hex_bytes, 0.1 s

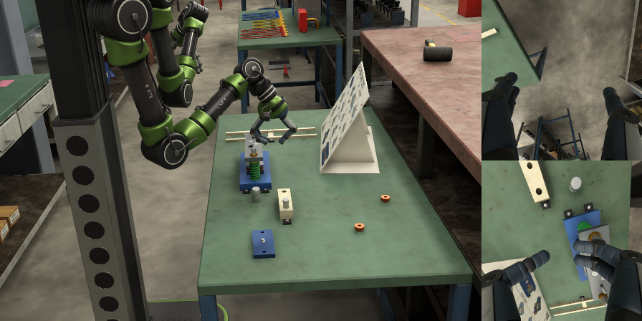R 58 673 1590, -2 100 -1, -98 -2 20, 32, tips 0 -25 130, 12 24 131, -12 24 131. L -269 567 2188, -6 99 15, -91 -12 40, 126, tips 0 75 145, 12 -74 147, -12 -74 147. Base. Camera 822, -3 41 91, 100 6 0

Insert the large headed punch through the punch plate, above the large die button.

9177A286E8007F581EBFB800800800800800800800800800800800800800800800000800800800800800800800800800800800800
